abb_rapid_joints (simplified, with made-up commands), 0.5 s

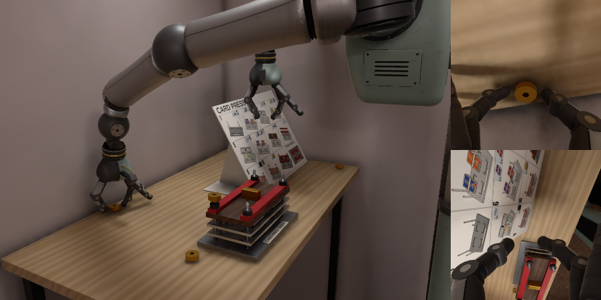R joints 116 32 -113 127 -71 13 -12, 412 -131 1040, 0 -1 -100, -97 -25 1, 31, tips 0 -25 145, 23 96 135, 0 23 147, -23 102 129. L joints 79 13 -111 39 -55 9 13, 721 190 820, 18 -7 -98, 34 94 0, 41, tips 0 30 145, 23 -98 133, 0 -29 147, -23 -102 130. Torso joints 794. Base. Camera -41 919 1250, 47 -84 -27, -87 -48 -2
T_ROB_R: MoveAbsJ [116.2,32.3,-112.5,127.4,-70.8,12.8,-11.6], v10, fine, tool0;
T_ROB_R: g_MoveTo 30.5;
T_ROB_R: Set_thumb [0.0,-24.8,144.9];
T_ROB_R: Set_index [23.0,95.6,135.1];
T_ROB_R: Set_middle [0.0,23.4,146.6];
T_ROB_R: Set_ring [-23.0,102.3,129.5];
T_ROB_L: MoveAbsJ [78.9,13.2,-111.4,39.4,-54.8,8.6,12.8], v10, fine, tool0;
T_ROB_L: g_MoveTo 40.6;
T_ROB_L: Set_thumb [0.0,29.8,144.9];
T_ROB_L: Set_index [23.0,-97.7,133.5];
T_ROB_L: Set_middle [0.0,-28.5,146.8];
T_ROB_L: Set_ring [-23.0,-102.1,129.7];
Set_torso [794.3];
Set_base [0.0,0.0,0.0];

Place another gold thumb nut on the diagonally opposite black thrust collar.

T_ROB_R: g_MoveTo 31.0;
T_ROB_R: Set_thumb [0.0,-25.0,144.9];
T_ROB_R: Set_index [23.0,99.6,131.5];
T_ROB_R: Set_middle [0.0,23.0,146.6];
T_ROB_R: Set_ring [-23.0,101.6,129.9];
T_ROB_L: MoveAbsJ [78.8,13.1,-111.5,39.1,-54.7,8.7,12.7], v10, fine, tool0;
T_ROB_L: g_MoveTo 24.9;
T_ROB_L: Set_thumb [0.0,21.5,144.9];
T_ROB_L: Set_index [23.0,-102.3,128.8];
T_ROB_L: Set_middle [0.0,-19.6,146.8];
T_ROB_L: Set_ring [-23.0,-101.7,130.1];
Set_base [0.0,-0.1,0.0];
